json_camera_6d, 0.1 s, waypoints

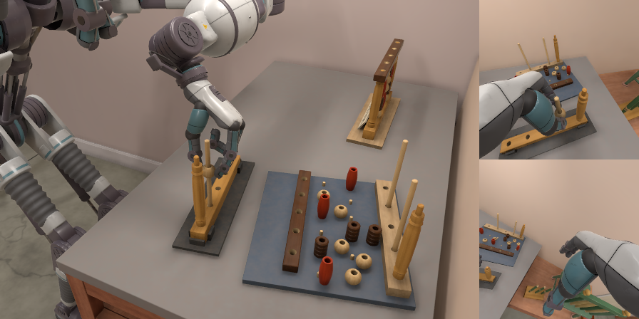R -195 -145 412, 0 82 57, 89 26 -38, 119, tips 21 -14 152, 30 130 154, 6 130 155. L -59 14 834, -19 95 24, -96 -23 15, 12, tips 21 -35 153, 23 -79 154, 9 -55 79. Base. Camera 627, 0 -82 -57
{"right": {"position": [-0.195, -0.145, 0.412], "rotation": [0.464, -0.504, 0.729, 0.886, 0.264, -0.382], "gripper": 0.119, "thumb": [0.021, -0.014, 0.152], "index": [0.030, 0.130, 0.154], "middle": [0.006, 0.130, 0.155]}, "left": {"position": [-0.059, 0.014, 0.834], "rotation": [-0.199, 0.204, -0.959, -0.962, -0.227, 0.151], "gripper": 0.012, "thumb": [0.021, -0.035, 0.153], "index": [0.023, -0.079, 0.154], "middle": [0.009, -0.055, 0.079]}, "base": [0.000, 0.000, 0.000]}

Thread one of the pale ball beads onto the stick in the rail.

{"right": {"position": [-0.195, -0.145, 0.413], "rotation": [0.464, -0.506, 0.727, 0.886, 0.262, -0.383], "gripper": 0.119, "thumb": [0.021, -0.014, 0.152], "index": [0.030, 0.130, 0.154], "middle": [0.006, 0.130, 0.155]}, "left": {"position": [-0.059, 0.068, 0.871], "rotation": [-0.216, 0.202, -0.955, -0.965, -0.193, 0.178], "gripper": 0.000, "thumb": [0.022, -0.043, 0.151], "index": [0.024, -0.071, 0.152], "middle": [0.009, -0.055, 0.079]}, "base": [0.000, 0.000, 0.000]}
